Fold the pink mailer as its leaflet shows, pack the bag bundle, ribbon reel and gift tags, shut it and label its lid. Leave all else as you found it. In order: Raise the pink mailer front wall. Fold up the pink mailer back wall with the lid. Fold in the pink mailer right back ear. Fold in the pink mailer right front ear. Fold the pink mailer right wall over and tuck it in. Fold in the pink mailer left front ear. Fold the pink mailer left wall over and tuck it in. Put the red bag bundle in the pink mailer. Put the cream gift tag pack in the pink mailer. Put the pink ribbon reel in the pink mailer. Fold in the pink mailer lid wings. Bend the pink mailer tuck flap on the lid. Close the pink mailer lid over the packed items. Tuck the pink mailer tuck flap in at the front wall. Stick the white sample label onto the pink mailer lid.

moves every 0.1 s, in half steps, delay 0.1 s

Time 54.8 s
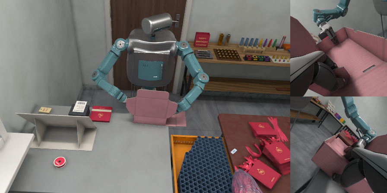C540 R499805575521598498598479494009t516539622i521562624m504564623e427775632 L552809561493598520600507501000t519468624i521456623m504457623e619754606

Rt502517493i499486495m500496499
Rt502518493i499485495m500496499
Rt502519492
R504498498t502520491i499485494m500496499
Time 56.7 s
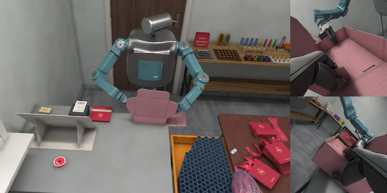C540 R499804575522598498597478494004t516541622i520559625m504561623e426775632 L552809561493598520600507501000t519468624i521456623m504457623e619754606

R505504504470504519500t501511496i500490496m500498499 L506512508t500501500i500499500m500499500
R503506505465504522500t501509497i499491497 L503498508498500499500t500501500m499499500
R503506505466504521500t500508497i499492497m500499499 L500460506484502500500t500501500i501498501m500498500
R503504505473504516500i500494498m500499500 L492418503467504501500t500501500i501495502m500498500
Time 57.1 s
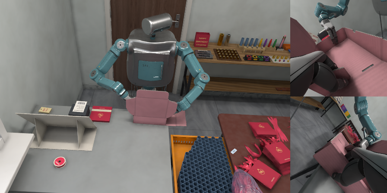C540 R499805575510597478599489495005t516539623i521559625m504561623e424775635 L553808562494598519600506501000t519471624i521456623m504456623e620754607

R503502503485502508500 L473406503462504501500t499504500i501493501m499491501e537454503
R502502501m500500501 L452422506470504501500t497510500i500479501m499479503
Rt500508498 L427452505484504500500t496516499i500476500m499476502
L405474505494504500500t497511500m500483501
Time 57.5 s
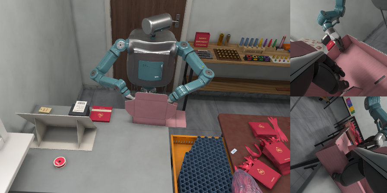C540 R499806575503594466600495494006t516539623i521559625m504561624e423775637 L546790562495600495600505496021t518478624i522444626m503441625e626746608

Ri499494499 L395486504498504499500t498503500i500489500m501492500
Rt500509497 L395488504t499497500m501497500
Rm500499500 L401492507500502500500t499494500e422488471
Ri500493498 L407496506500502500500t500495500
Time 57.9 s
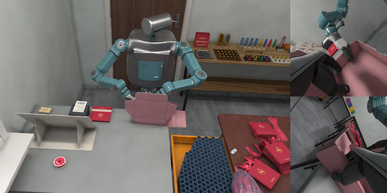C540 R499806575503594466600495494006t516539623i521559625m504561624e423775637 L524787563496600494600504494041t515484624i522428626m504429625e612744600

L420504507t500495500
L434514506t500497500
L456520502
L475522502
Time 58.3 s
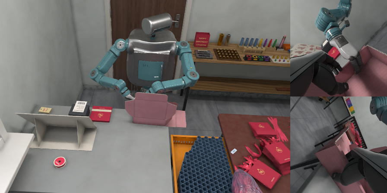C540 R499806575503594466600495494006t516539623i521559625m504560624e423775637 L508788564496600494600504493036t515479624i522428626m504428625e597743597

L492522501
L499520502
L503520500
L504524498
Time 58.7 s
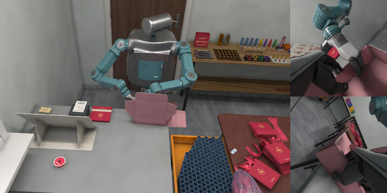C540 R499806575503594466600495494006t516539623i521559625m504560624e423775637 L505791564494600494600505493035t515478624i521429625m504428625e594745597

L504524498
Li499498501
Li499497501
hold
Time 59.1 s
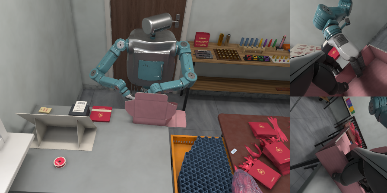C540 R499806575503594466600495494006t516539623i521559625m504561624e423775637 L505791564493600494600506493034t515478624i521430625m504428625e594746597

Li500496501
Li500495501
L507524498
L507528498
L507532498i500495502
L507534498i500494502
L507536498
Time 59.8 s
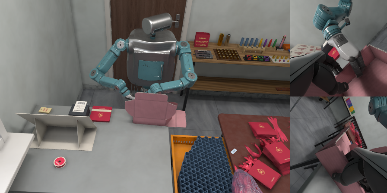C540 R499806575503594466600495494006t516539623i521559625m504561624e423775637 L505791564492600494599507493034t515478624i521430624m504428625e594747597

Li500493502
Rt502509497
Li500492502
hold
L507536498i501491503
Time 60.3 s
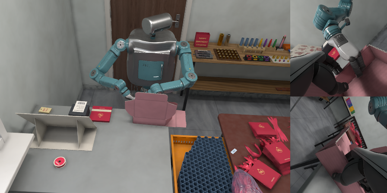C540 R499806575503594466600495494006t516539623i521559626m504561624e423775637 L505791564492599494599508493034t515478624i521430624m504428625e595747597

hold
Rt501507498i499494498 L507534498t500503500i501487502m500497500
R500498500t500502499i500498499 L507516498t500509500i500480501m500491500
R500494500t500499500i500501500m500501500 L514494496t500514500i500472499m500486500
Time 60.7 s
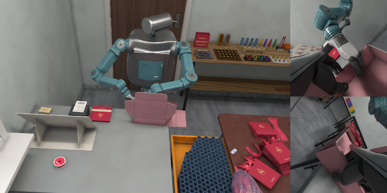C540 R499806575502594466600495494006t516539624i521559625m504560624e423775637 L505791564492599494599508493036t515479624i521429626m504428625e595747597

R501482498506500500500i500502500m500502500 L538480490495500493500t500512500i500475498m500488500e530476497
R503468500514502499500t500499500i500502500m500503500 L565468483493502496500i500492498m500491500
R504446501530504499500t500498500i500502500m500503500 L590480475491502498500i500507500m500497500
R508430499541504501500t500493500i500506500m500506501 L600492473492502501500i500512501
